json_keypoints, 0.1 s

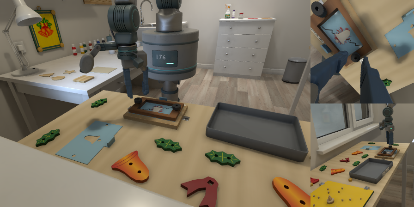R 581 -31 74, -1 0 -100, 51 -86 0, 39. Base. Camera 1124 212 340, -85 -24 -47, -26 97 -3
{"arm": {"points": [582.5, -30.8, 194.5, 565.9, -5.9, 74.6, 596.0, -56.4, 74.4]}, "base": [0.0, 0.0, 0.000]}

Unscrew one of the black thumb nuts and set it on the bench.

{"arm": {"points": [580.5, -29.7, 190.2, 564.0, -4.7, 70.4, 594.1, -55.3, 70.1]}}
